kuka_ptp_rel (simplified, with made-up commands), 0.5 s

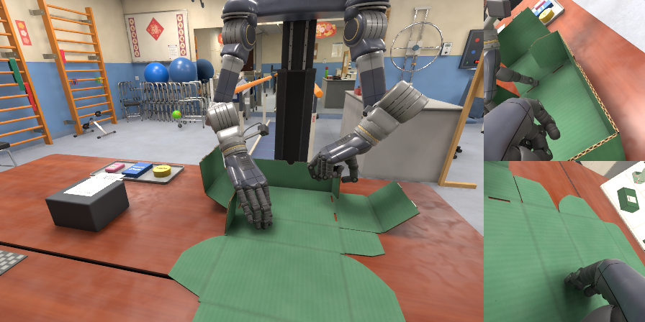R joints 22 27 -44 77 34 -61 -25, 541 -66 729, 2 1 -100, 73 68 2, 96, tips 18 -14 122, 21 104 125, 4 109 124, -12 106 121, -28 105 102. L joints 31 25 -38 86 52 -96 -72, 442 118 770, 0 0 -100, -5 100 0, 30, tips 16 -16 107, 16 -78 108, 7 -44 74, -10 -41 66, -22 -39 60. Torso joints 536. Base. Camera 1011 24 1052, -90 -22 -38, -24 97 -2

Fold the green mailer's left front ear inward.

R: PTP_REL {A1 0.10, A2 0.79, A3 0.08, A4 2.56, A5 0.43, A6 -3.23, A7 0.28}
R: SET_thumb({thumb_x -1.5, thumb_y 1.1, thumb_z 0.4})
R: SET_middle({middle_x -0.1, middle_y -3.4, middle_z 1.0})
L: PTP_REL {A1 -1.01, A2 7.46, A3 3.91, A4 0.02, A5 4.72, A6 -4.63, A7 5.47}
L: GRIP(29.5)
SET_base({forward 0.1, left 0.1, turn_left 0.05})
